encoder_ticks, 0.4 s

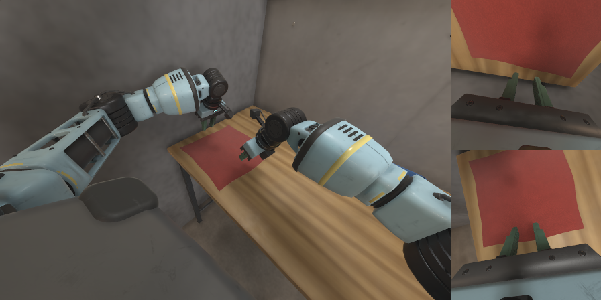R joints 115 -10 -85 61 84 -62 -6, 549 218 70, 12 48 -87, 97 -24 0, 30. L joints 111 52 -75 81 65 -100 -78, 598 446 73, 7 31 -95, -97 23 1, 31. Torso joints 346. Base. Camera 200 50 451, 58 44 -69, 60 -80 0
3355,1929,1078,2739,3009,1340,1977,30,3309,2642,1198,2968,2783,907,1157,31,346,0,0,2048

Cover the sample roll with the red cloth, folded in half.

3326,1941,1057,2758,2978,1367,2004,30,3289,2632,1169,2965,2778,952,1169,31,345,0,0,2048
